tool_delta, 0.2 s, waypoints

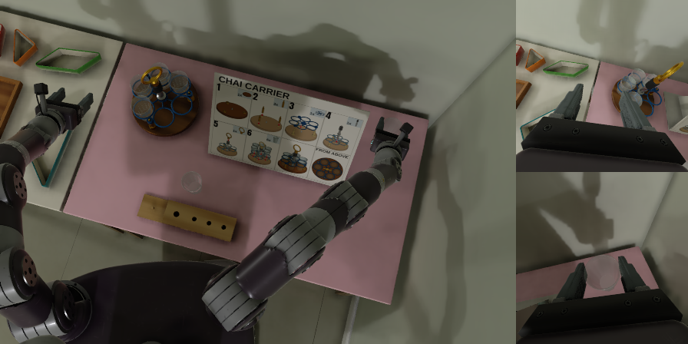R 380 1397 492, 27 60 76, 94 0 -33, 58. L -489 1263 529, 15 64 76, 98 0 -19, 66. Base. Camera 1510, 0 97 25, 100 0 0

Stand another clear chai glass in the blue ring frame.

R486494453509501494495 L500500499 B500500500
